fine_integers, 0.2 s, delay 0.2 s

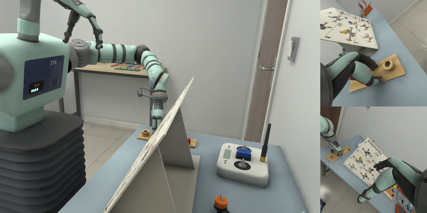R 358 -113 357, -8 0 -100, 100 0 -8, 81, tips 13 -10 103, 18 89 104, 3 90 105. L 502 114 25, 0 0 -100, -34 94 0, 27, tips 13 -19 105, 20 -59 105, 6 -60 105. Base. Camera 725 -678 402, -24 92 -32, 96 27 4
35756,-11250,35702,-21761,-21787,906,8060,1260,-1036,10329,1784,8899,10428,339,8963,10528,50241,11429,2499,5404,-30938,-21,2710,1282,-1948,10458,1989,-5885,10540,553,-5951,10547,0,0,0

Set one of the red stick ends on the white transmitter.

35756,-11240,35703,-21761,-21786,891,8060,1258,-1031,10331,1785,8896,10429,337,8961,10529,50254,11491,4870,5407,-30942,-14,2730,1256,-1925,10454,2025,-5930,10598,548,-5944,10555,-9,3,0
